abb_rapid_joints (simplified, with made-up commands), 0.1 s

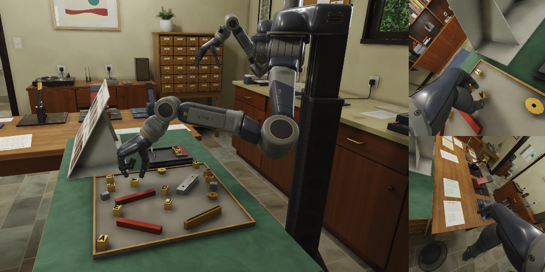R joints 93 72 -43 122 75 -108 27, 340 -400 312, 0 -1 -100, 97 -26 0, 96, tips 15 -12 123, 21 106 124, 4 106 125, -13 107 122, -28 104 102. L joints 72 49 -78 88 42 -62 10, 535 360 51, 0 0 -100, -100 -1 0, 18, tips 15 -24 125, 15 -70 125, 6 -43 74, -10 -40 66, -21 -39 59. Torso joints 581. Base. Camera 297 1156 446, 3 -95 -32, -100 -4 2
T_ROB_R: MoveAbsJ [92.6,72.2,-43.0,122.1,75.0,-107.6,26.6], v10, fine, tool0;
T_ROB_R: g_MoveTo 96.0;
T_ROB_R: Set_thumb [15.0,-12.1,123.1];
T_ROB_R: Set_index [21.1,105.7,124.2];
T_ROB_R: Set_middle [3.9,106.3,125.3];
T_ROB_R: Set_ring [-12.6,106.7,121.6];
T_ROB_R: Set_little [-28.2,104.4,102.2];
T_ROB_L: MoveAbsJ [72.1,49.5,-77.6,88.0,42.3,-61.7,10.1], v10, fine, tool0;
T_ROB_L: g_MoveTo 17.5;
T_ROB_L: Set_thumb [14.5,-24.0,124.8];
T_ROB_L: Set_index [14.9,-69.8,125.4];
T_ROB_L: Set_middle [6.1,-43.1,73.6];
T_ROB_L: Set_ring [-10.0,-40.1,66.1];
T_ROB_L: Set_little [-21.1,-39.5,59.3];
Set_torso [581.5];
Set_base [0.0,0.0,0.0];

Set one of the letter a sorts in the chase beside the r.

T_ROB_R: MoveAbsJ [92.7,72.0,-43.2,122.2,74.9,-107.5,26.6], v10, fine, tool0;
T_ROB_R: Set_thumb [14.9,-12.0,123.1];
T_ROB_L: MoveAbsJ [73.0,48.2,-79.1,87.6,40.8,-59.7,10.5], v60, fine, tool0;
T_ROB_L: g_MoveTo 17.0;
T_ROB_L: Set_thumb [14.7,-24.0,124.8];
T_ROB_L: Set_index [14.7,-69.3,125.3];
T_ROB_L: Set_middle [6.0,-43.4,73.7];
T_ROB_L: Set_ring [-10.0,-40.2,65.7];
T_ROB_L: Set_little [-21.7,-39.5,58.7];
Set_torso [582.7];
Set_base [-0.1,0.1,0.0];
